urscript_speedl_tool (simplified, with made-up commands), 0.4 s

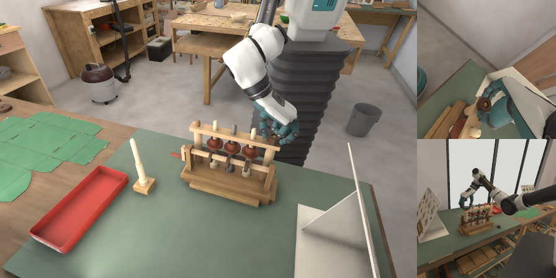R 179 376 458, 0 100 0, 95 0 -30, 29, tips 17 25 124, 24 68 125, 6 69 125, -10 43 56, -22 42 51. Base. Camera 607, 0 65 76, 100 -1 0

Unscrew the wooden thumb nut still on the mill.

speedl(in_tool([0.001, 0.002, 0.000, 0.01, -0.01, 0.91]), a=5)
rq_move(139)
set_thumb([-0.003, -0.018, 0.000])
set_index([-0.002, 0.022, 0.000])
set_middle([0.002, 0.015, 0.000])
set_ring([0.000, -0.001, 0.010])
set_little([0.000, -0.003, 0.011])
set_base([0.000, 0.000, 0.000])
